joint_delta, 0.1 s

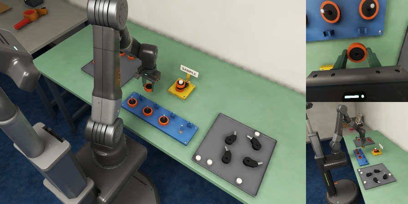R joints -18 31 107 0 42 19, 442 58 90, 0 1 -100, 2 100 1, 48. Torso joints 498. Base. Camera -233 -420 982, 52 35 -78, 57 -82 1

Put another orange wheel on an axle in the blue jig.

R563473536495493441488 B500500500
